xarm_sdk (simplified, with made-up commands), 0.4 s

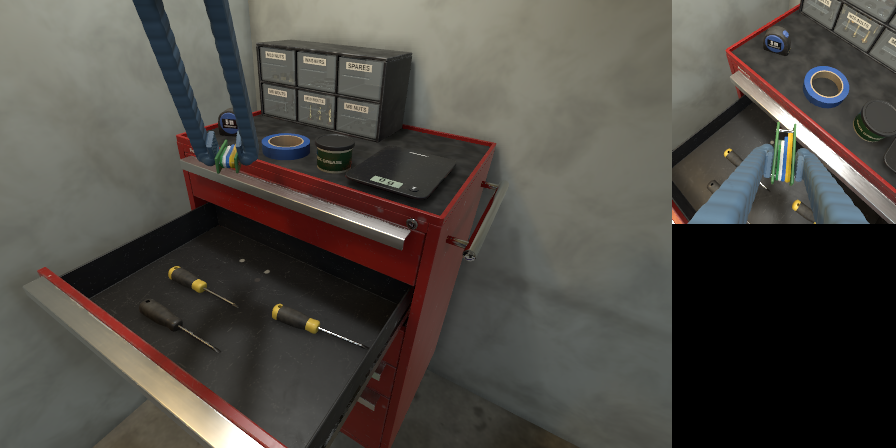R 760 -178 356, 42 -8 -90, -14 -99 2, 35. Camera 173 -222 571, 81 -21 -54, -23 -97 4
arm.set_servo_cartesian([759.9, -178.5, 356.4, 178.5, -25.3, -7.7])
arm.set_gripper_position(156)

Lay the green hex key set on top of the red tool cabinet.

arm.set_servo_cartesian([808.0, -251.1, 397.4, 178.2, -26.9, -15.1])
arm.set_gripper_position(0)
